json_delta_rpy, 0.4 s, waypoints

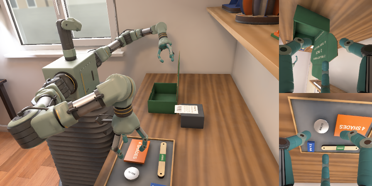R 430 -428 138, 2 2 -100, 47 88 2, 71, tips 0 -43 147, 38 22 147, -37 21 147. L 528 357 212, 25 -59 -77, 59 72 -36, 68, tips 0 42 146, 36 -21 146, -36 -21 146. Base. Camera 596 -934 622, -19 87 -46, 98 18 -7

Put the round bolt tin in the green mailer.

{"right": {"position": {"x": -1.9, "y": -14.9, "z": -14.9}, "rotation": {"roll": -1.2, "pitch": 0.8, "yaw": -3.5}, "index": {"index_x": 0.3, "index_y": 0.6, "index_z": 0.3}, "middle": {"middle_x": -0.8, "middle_y": 0.3, "middle_z": 0.2}}, "left": {"position": {"x": 0.1, "y": 0.1, "z": -0.1}, "thumb": {"thumb_x": 0.0, "thumb_y": 0.1, "thumb_z": 0.0}, "index": {"index_x": 0.3, "index_y": -0.3, "index_z": 0.1}, "middle": {"middle_x": -0.3, "middle_y": -0.3, "middle_z": 0.1}}}
